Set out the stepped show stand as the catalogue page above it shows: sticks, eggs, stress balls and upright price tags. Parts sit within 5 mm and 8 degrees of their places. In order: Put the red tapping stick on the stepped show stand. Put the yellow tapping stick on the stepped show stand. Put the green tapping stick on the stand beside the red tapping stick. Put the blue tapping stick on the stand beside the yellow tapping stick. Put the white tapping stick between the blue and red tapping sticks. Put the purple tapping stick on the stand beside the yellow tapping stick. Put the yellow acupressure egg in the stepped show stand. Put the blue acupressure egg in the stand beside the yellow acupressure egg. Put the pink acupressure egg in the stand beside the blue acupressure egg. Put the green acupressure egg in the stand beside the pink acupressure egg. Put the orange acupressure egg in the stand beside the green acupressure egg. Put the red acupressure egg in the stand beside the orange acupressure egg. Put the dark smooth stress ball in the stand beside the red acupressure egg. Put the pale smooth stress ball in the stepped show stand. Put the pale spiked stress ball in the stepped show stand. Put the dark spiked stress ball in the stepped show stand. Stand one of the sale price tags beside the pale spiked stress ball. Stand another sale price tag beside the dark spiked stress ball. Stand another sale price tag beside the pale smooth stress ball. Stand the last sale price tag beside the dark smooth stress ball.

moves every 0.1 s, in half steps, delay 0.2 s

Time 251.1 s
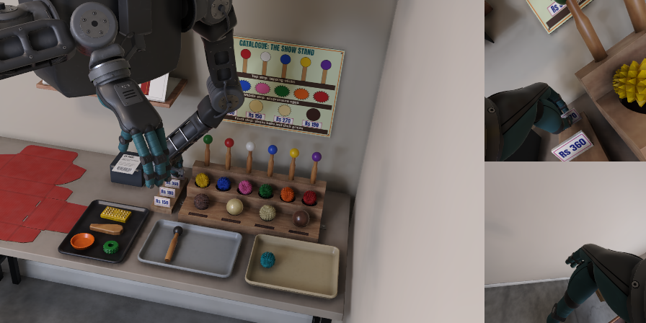C532 R467628446499600501568501427096t515488623i521606624m504606625r487607622e366596431 L461782671508594533479534408005t520452622i521432626m504432626r490460566e501675621

Lm500502500
Lt499499499i500504500
Lt498499499i500505499
Lt497498498i499505498
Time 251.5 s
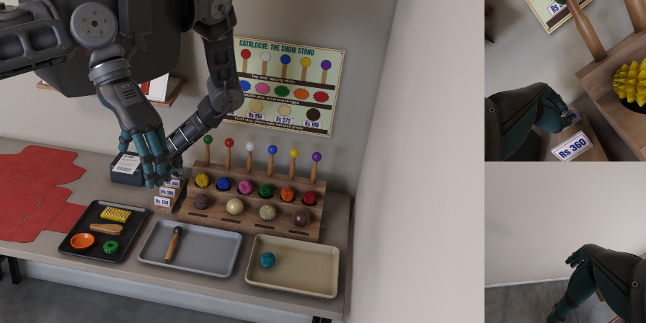C532 R467628446499600501568501427096t515488623i521606624m504606625r487607622e366596431 L461782671508594533479534408002t520452622i521435626m504435626r490460566e501675621

Lt497497498i499503499
Lt497496498i499501499
Lt497495498i500501499
hold
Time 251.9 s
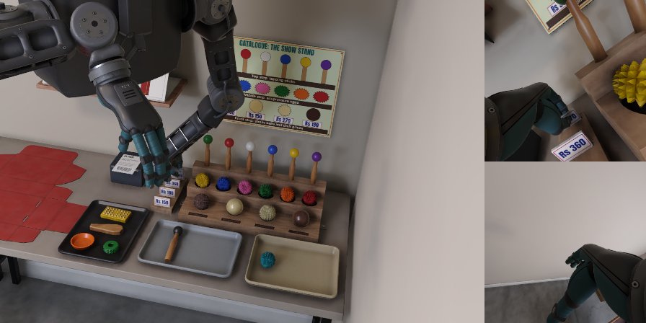C532 R467628446499600501568501427096t515488623i521606624m504606625r487607622e366596431 L461782671508594533479534408001t518452621i520437625m504435625r490460566e501675621

hold
L499488502
L500474500
L502448496
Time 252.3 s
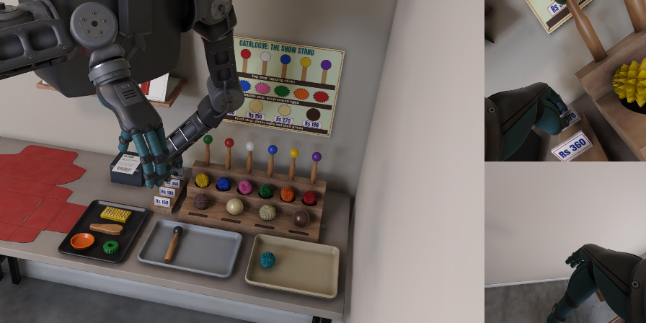C532 R467628446499600501568501427096t515488623i521606624m504606625r487607622e366596431 L461782671508594533479534408000t515451620i520435625m504435626r490460566e501675621

L501430483
L493432454
L490454420
L487478392
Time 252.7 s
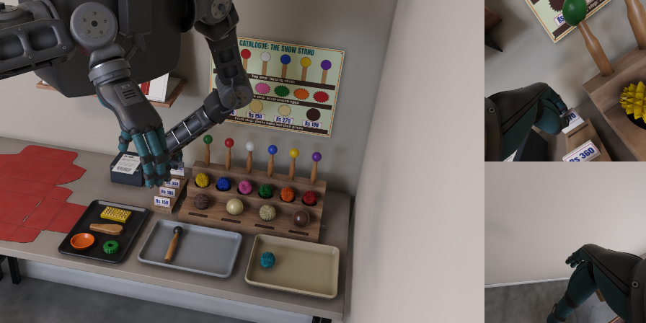C532 R468628446499600501568501427096t515488623i521606624m504606625r487607622e366596431 L461771669508594533479534408001t515450620i520436625m504434626r490460566e511671623

L489492387502500501500
L498500386
L511502387500498500500
L528502392
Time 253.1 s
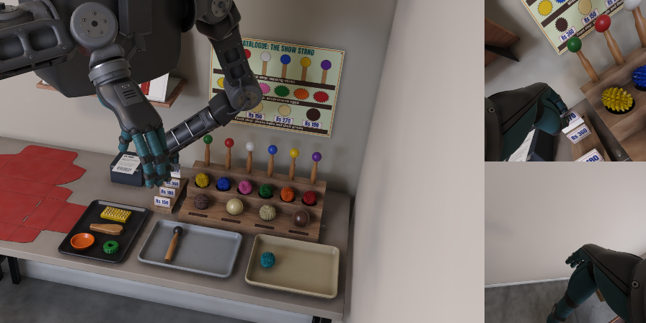C532 R467628446499600500568501427096t515488623i521606624m504606625r487607622e366596431 L459767649507594533479534408001t515450620i520436625m504434626r490460566e513673616

L545502399
L566502411
L580502423
L595502440
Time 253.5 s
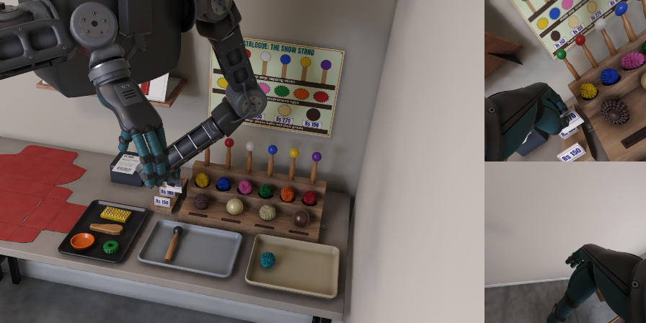C532 R467628446499600500568501427096t515488623i521606624m504606625r487607622e367596431 L465767627507594533480534408001t515450620i520436625m504434626r490460566e519673608

L602502454500500500500
L609502464
L610502471
L611502473
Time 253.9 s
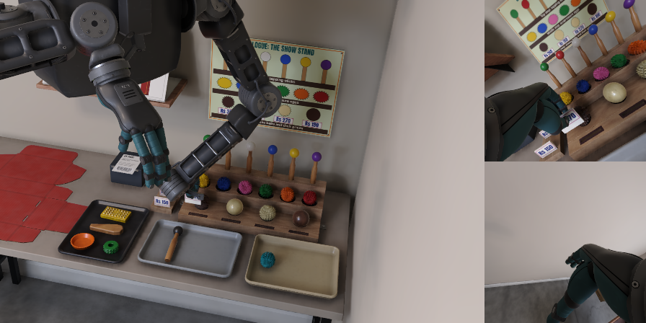C532 R467628446499600500568501427096t515488623i521606624m504606625r487607622e366596431 L484768615507594533480534408001t515450620i520436625m504434626r490460566e529668606

L610502475
L611502473
L609500474
L609500472
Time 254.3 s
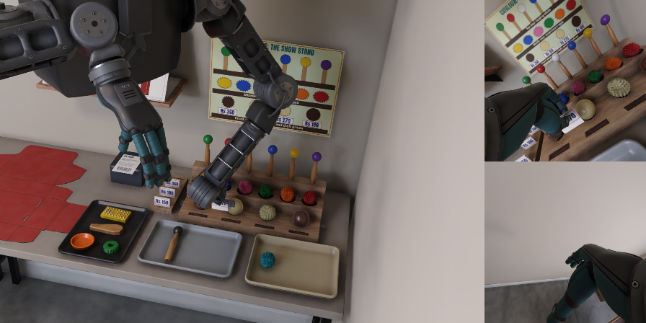C532 R467628446499600500568501427096t515488623i521606624m504606625r487607622e366596431 L507768610507594533480534408001t515450620i520436625m504434626r490460566e538661605

L609504474498500499500
L598516479
L582528487
L550532495
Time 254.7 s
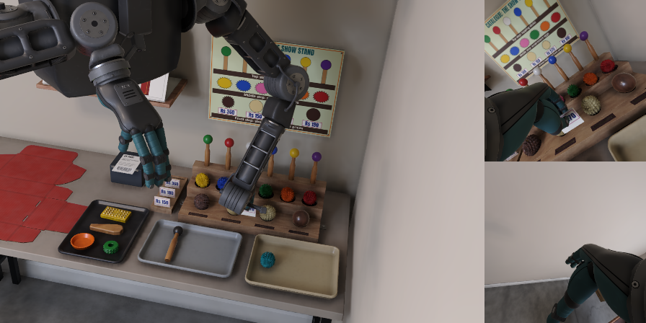C532 R467628446499600500568501427096t515488623i521606624m504606625r487607622e366596431 L529769605507594533480533408001t515450620i520436625m504434626r490460566e544657604

L522528500500500500500
L503518503
hold
hold
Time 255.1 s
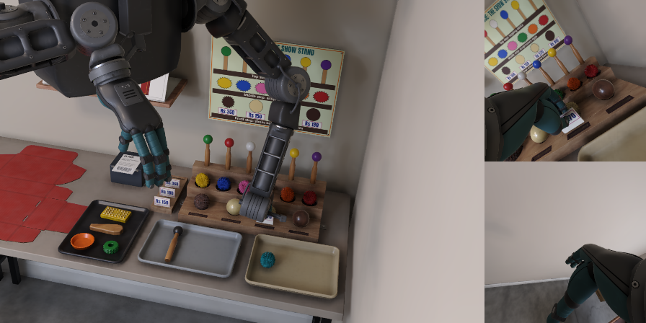C532 R467628446499600500568501427096t515488623i521606624m504606625r487607622e366596431 L538774604506594533480534408001t515450620i520436625m504434626r490460566e542658602

hold
hold
L500502500500496496500
L500504500499494493500
L501508498499494491500
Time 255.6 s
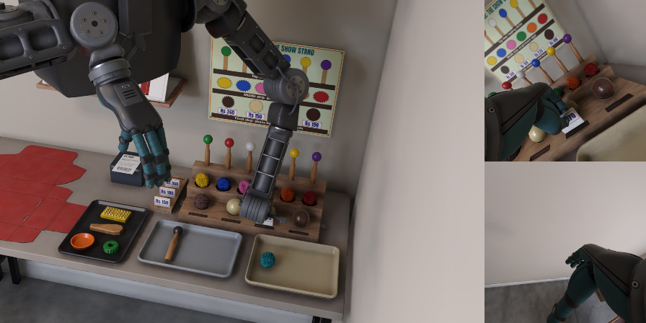C532 R467628446499600501568501427096t515488623i521606624m504606625r487607622e366596431 L538775604507594533482534408001t515450620i520436625m504434626r490460566e542659601

L500508500499494493500
L500508500500496496500
L500508500499498497500
hold
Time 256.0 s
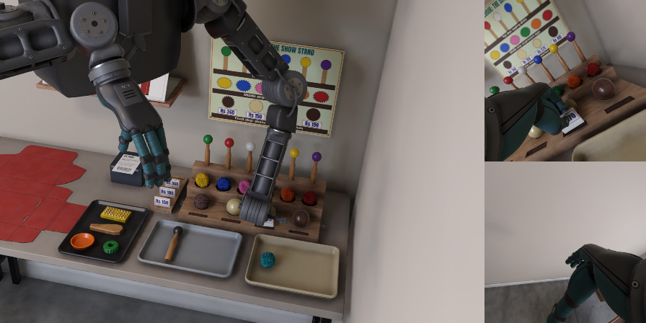C532 R467628446499600500568501427096t515488623i521606624m504606625r487607622e366596431 L538776604510594533487534407001t515450620i520436625m504434626r490460566e541660600

hold
hold
hold
hold
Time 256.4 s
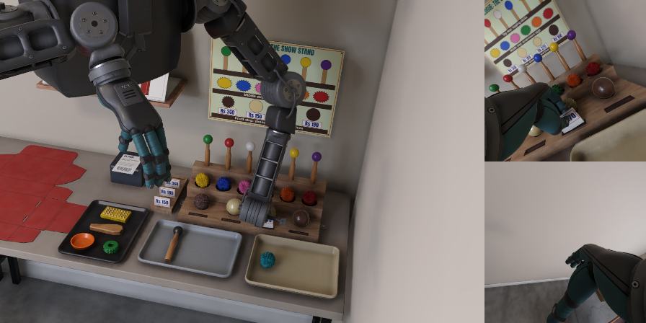C532 R467628446499600501568501427096t515488623i521606624m504606625r487607622e366596431 L538777604511594532487534407001t515450620i520436625m504434626r490460566e540661600

hold
L499500502501500503500
L497500501500500504500
L499502502500500504500
L500502500500500506500
L503504499501500509500
L505506498501500509500
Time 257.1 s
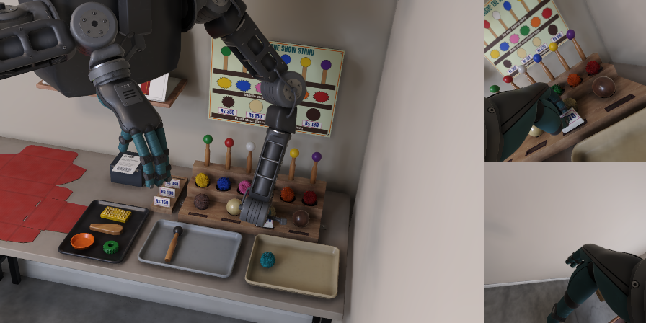C532 R467628446499600501568501427096t515488623i521606624m504606625r487607622e366596431 L538777604508594533486534407001t515450620i520436625m504434626r490460566e540661600

L505510498503500508500
L503512499502500505500
L502512501500500504500
L502508501
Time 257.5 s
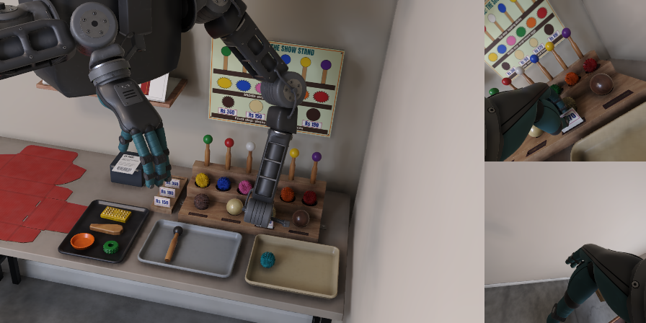C532 R467628446499600501568501427096t515488623i521606624m504606625r487607622e366596431 L538779604503594533485533407001t515450620i520436625m504434626r490460566e540661599

hold
hold
hold
Lt497512504i500496500m500498500
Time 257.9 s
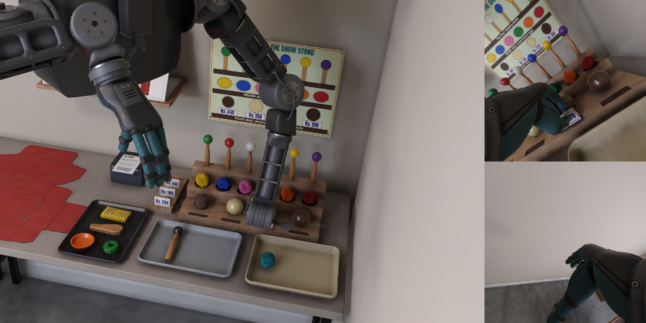C532 R467628446499600500568501427096t515488623i521606624m504606625r487607622e366596431 L538780604501594533484533407001t515450620i520436625m504434626r490460566e539662598

Lt495520506m500497500
Lt495521505i500496500
Lt499507501i500499500m500499500
Lt501496499i500501500
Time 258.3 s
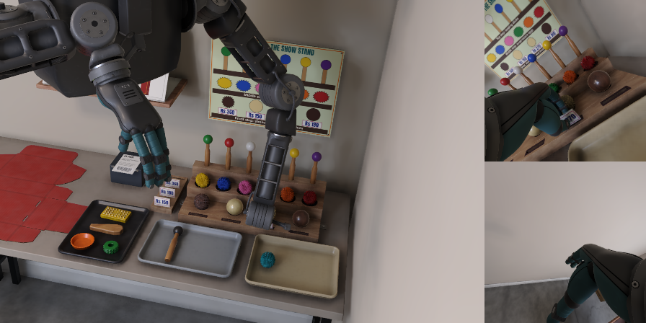C532 R467628446499600501568501427096t515488623i521606624m504606625r487607622e366596431 L538780604501594533484533407018t511465625i521432625m504432626r490460566e539662598

Lt502492498
hold
hold
Lt501498500
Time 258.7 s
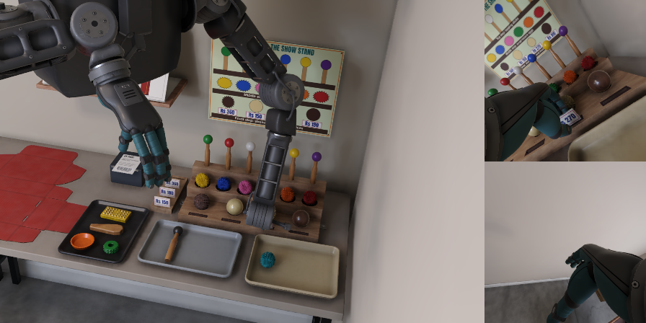C532 R467628446499600501568501427096t515488623i521606624m504606625r487607622e366596431 L538780604501594533484533407017t512464624i520433625m504432626r490460566e539662598

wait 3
L500486500
L498470499
L493446495
L477434492
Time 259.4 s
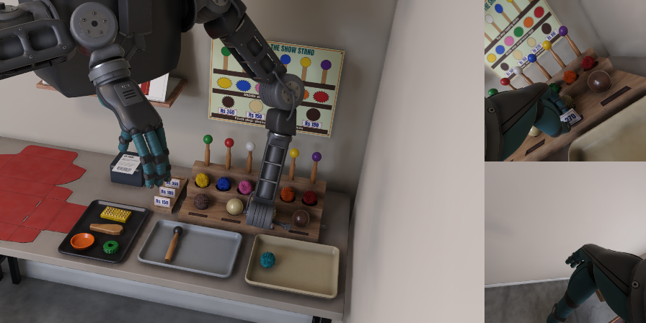C532 R467628446499600500568501427096t515488623i521606624m504606625r487607622e366596431 L538779604501594533484533407014t513461624i520433625m504432626r490460566e541660600

L441448501
L407474515501502498500
L382494526
L380498527
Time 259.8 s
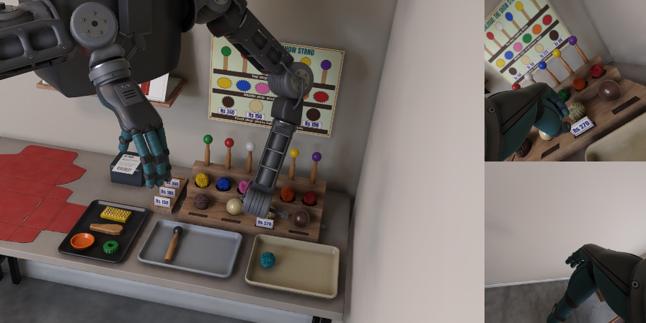C532 R468628446499600501568501427096t515488623i521606624m504606625r487607622e366596431 L534768603502594533484533407014t513461624i520433625m504432626r490460566e545656604

L384498529500502500500
L382498528
L382498528501502498500
L384498527
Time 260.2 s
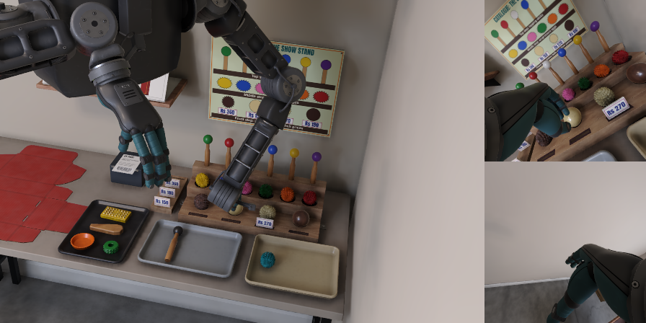C532 R467628446499600501568501427096t515488623i521606624m504606625r487607622e366596431 L507767609503594533482533407014t513461624i520433625m504432626r490460566e538662606

L385500530
L387500535501502498500
L389502546
L397504558
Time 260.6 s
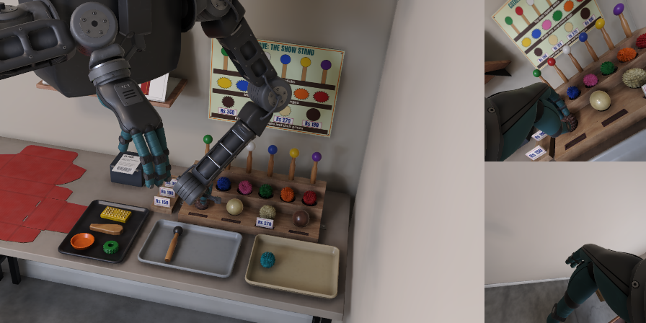C532 R467628446499600501568501427096t515488623i521606624m504606625r487607622e367596431 L487767614505594533482534408014t513461624i520433625m504432626r490460566e530668606

L412506575501500498500
L428510589501502498500
L446512601
L465514609500502500500
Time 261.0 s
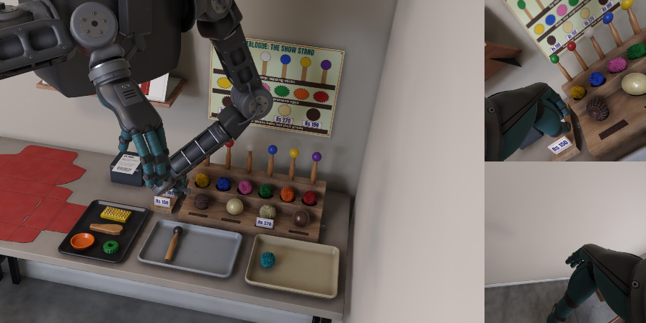C532 R467628446499600501568501427096t515488623i521606624m504606625r487607622e367596431 L466768625506594534482534408014t513461624i520433625m504432626r490460566e518674608

L484514609
L495514598
L504510573501500498500
L505508545
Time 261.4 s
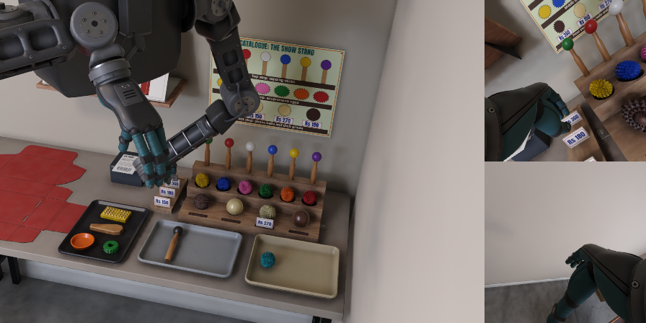C532 R467628446499600501568501427096t515488623i521606624m504606625r487607622e367596431 L458770646508594534480534408014t513461624i520433625m504432626r490460566e511675615

L500504520
hold
hold
hold
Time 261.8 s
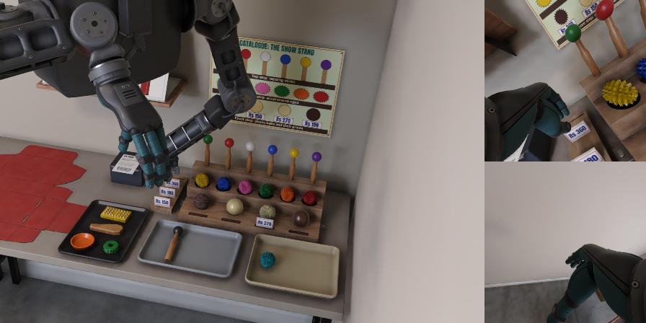C532 R467628446499600501568501427096t515488623i521606624m504606625r487607622e366596431 L458772657508594534480535408014t513461624i520433625m504432626r490460566e509674619

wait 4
L501500498
hold
hold
hold
L498512499497502501500
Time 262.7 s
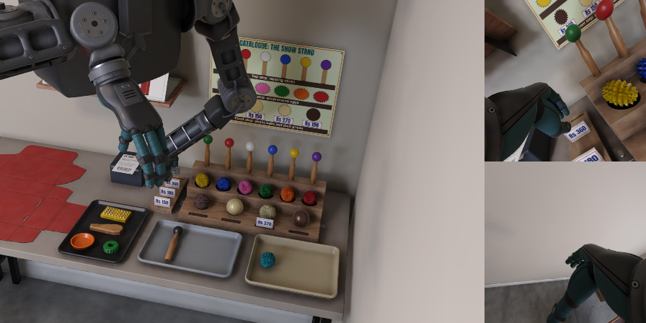C532 R467628446499600501568501427096t515488623i521606624m504606625r487607622e366596431 L458772657508594534481535408014t513461624i520433625m504432626r490460566e509674619

L498524499
L497536501497502501500
L499542502
L497540501
L498530499
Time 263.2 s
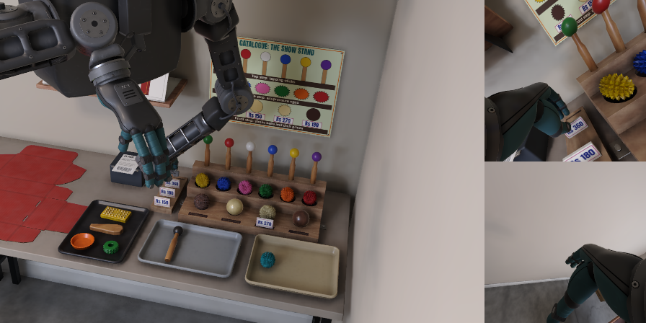C532 R467628446499600500568501427096t515488623i521606624m504606625r487607622e366596431 L458777657508594532479533408014t513461624i520433625m504432626r490460566e505676617

L501516498
hold
hold
hold
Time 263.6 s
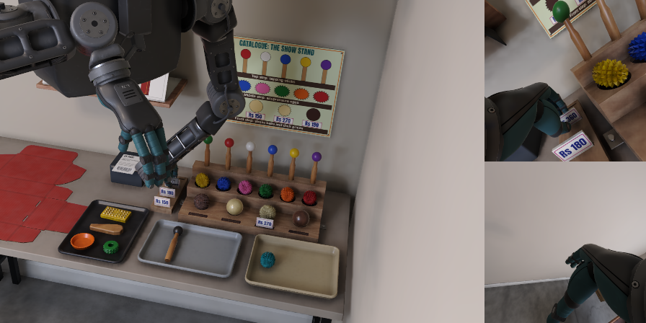C532 R467628446499600500568501427096t515488623i521606624m504606625r487607622e367596431 L458782657508594532479533408014t513461624i520433625m504432626r490460566e501677615

Lt502489497i501504501m500504500
hold
Li500503500
hold
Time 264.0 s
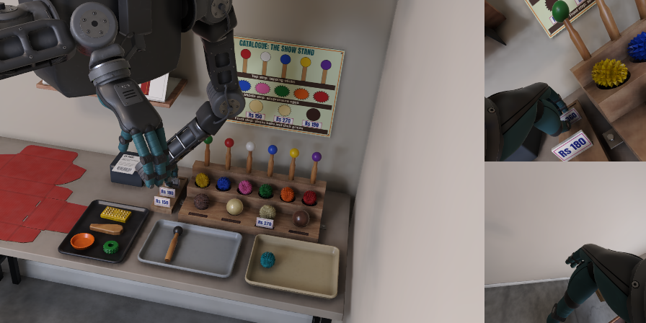C532 R467628446499600501568501427096t515488623i521606624m504606625r487607622e366596431 L458782657508594532479533408004t514454622i521435626m504435626r490460566e501677615

Lt501497498
Li500502499
Lt502496497i500503499m500500499
Lt502495497i500504499
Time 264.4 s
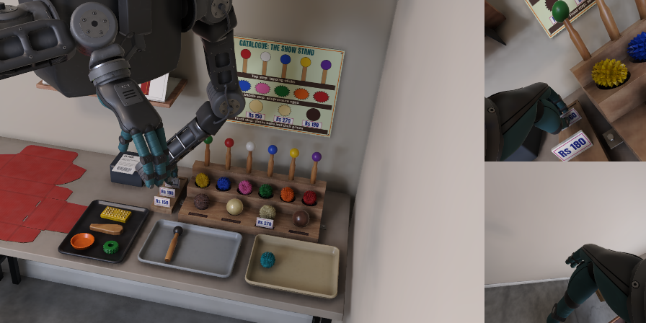C532 R467628446499600501568501427096t515488623i521606624m504606625r487607622e366596431 L458782657508594532479533408001t515451621i521435626m504435626r490460566e501677615

Li500505499m501500499
Lt502495499i500506499m501501499
hold
hold
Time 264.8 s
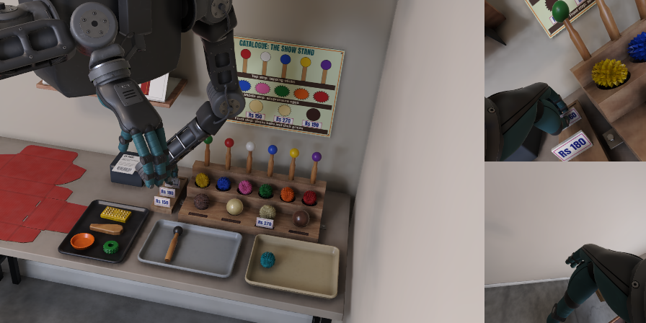C532 R467628446499600501568501427096t515488623i521606624m504606625r487607622e366596431 L458782657508594532479533408000t516451620i521436626m505435625r490460566e501677615

hold
L500488500
L500472500
L500444494
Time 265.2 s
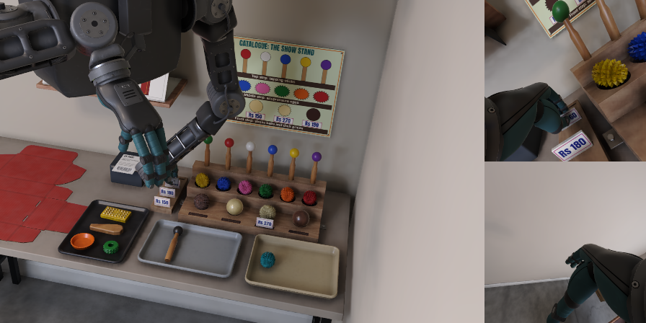C532 R467628446499600500568501427096t515488623i521606624m504606625r487607622e366596431 L458782657508594532479533408000t516450621i521436626m505435625r490460566e502677616

L500426480
L497434446
L495458413
L500482387
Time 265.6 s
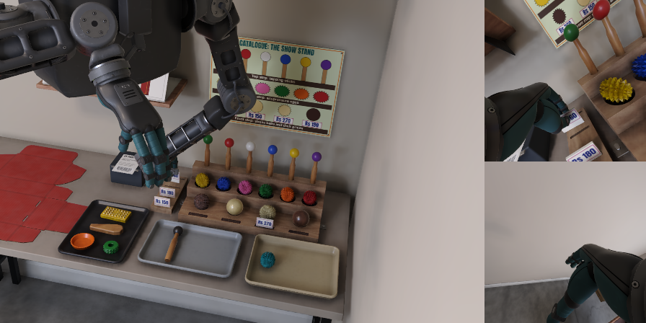C532 R468628446499600501568501427096t515488623i521606624m504606625r487607622e366596431 L458771654508594532479533408000t516450621i521436626m505434625r490460566e509674618

L511496383502500501500
L532502390502498501500
L552504398
L575504415
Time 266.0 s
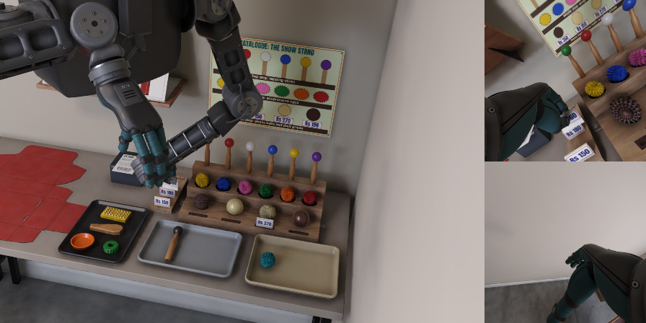C532 R467628446499600500568501427096t515488623i521606624m504606625r487607622e366596431 L460767630507594533480534408000t516450621i521436626m505434625r490460566e514675609

L590506432
L592516457
L582528476
L551534491
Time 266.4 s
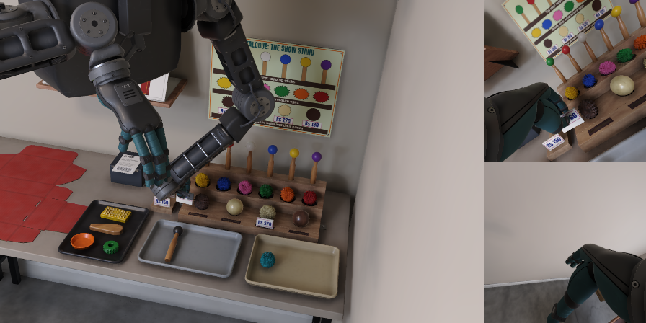C532 R468628446499600500568501427096t515488623i521606624m504606625r487607622e366596431 L476769616507594533480534408000t516450621i522436626m505434625r490460566e523672604

L524532499
L506520502
hold
hold
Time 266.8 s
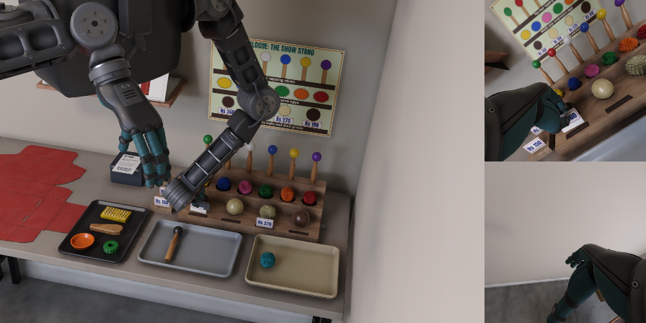C532 R467628446499600500568501427096t515488623i521606624m504606625r487607622e366596431 L483775615507594533480534408000t516450621i522436626m505434625r490460566e524672603

hold
hold
L500502500497496503500
L500504500495494507500
L504506502495494507500
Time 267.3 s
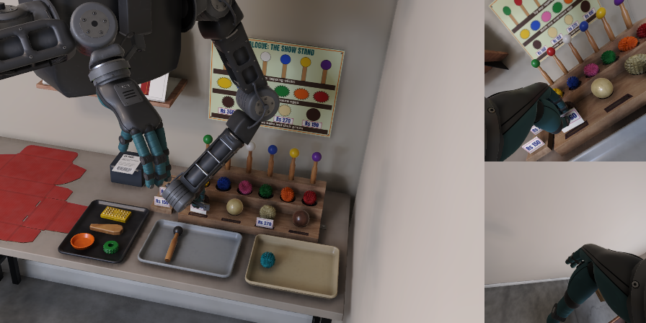C532 R467628446499600500568501427096t515488623i521606624m504606625r487607622e366596431 L483775615507594533480534408000t516450621i522436626m505434625r490460566e524672603

L502506501497496507500
L502508501
L500508500
hold
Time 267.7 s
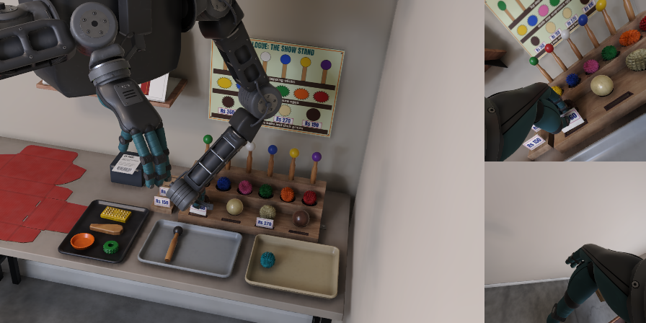C532 R467628446499600501568501427096t515488623i521606624m504606625r487607622e366596431 L483776615501595530482530406000t516450621i522436626m505434625r490460566e525671604

hold
hold
hold
hold
L501500498498500499500
